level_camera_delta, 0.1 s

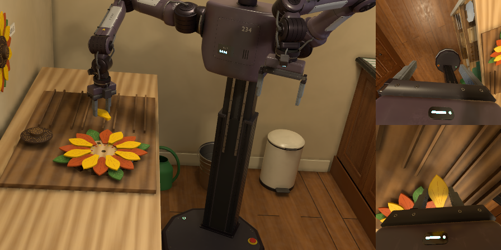R -267 880 1729, 0 100 0, 72 0 69, 50. L 332 558 1304, 0 100 0, -93 0 37, 110. Base. Camera 980, 5 46 88, 99 -10 0

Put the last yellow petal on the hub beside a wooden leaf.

R498499444500520500489 L500500500500500500500 B500500500
